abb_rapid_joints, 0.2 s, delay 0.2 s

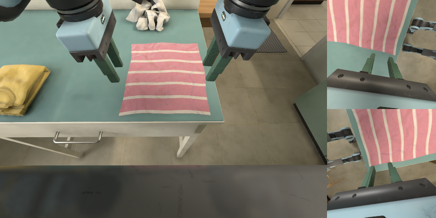R joints 145 36 -88 114 -70 89 -11, 449 -108 908, -1 11 -99, 100 0 -1, 36. L joints 132 34 -74 114 103 -101 -8, 449 109 905, 0 -9 -100, -100 1 0, 37. Torso joints 250. Base. Head 0 62. Camera 225 -1 1131, 47 0 -88, 0 -100 0
T_ROB_R: MoveAbsJ [144.8,35.9,-88.4,113.6,-69.9,89.3,-10.9], vmax, fine, tool0;
T_ROB_R: g_MoveTo 36.3;
T_ROB_L: MoveAbsJ [132.0,34.1,-73.7,114.0,103.0,-100.8,-8.3], vmax, fine, tool0;
T_ROB_L: g_MoveTo 36.7;
Set_torso [250.4];
Set_base [0.0,0.0,0.0];
Set_head [-0.1,61.9];

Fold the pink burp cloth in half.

T_ROB_L: MoveAbsJ [132.0,34.2,-73.7,114.1,103.0,-100.8,-8.3], vmax, fine, tool0;
Set_base [1.5,-13.3,0.2];
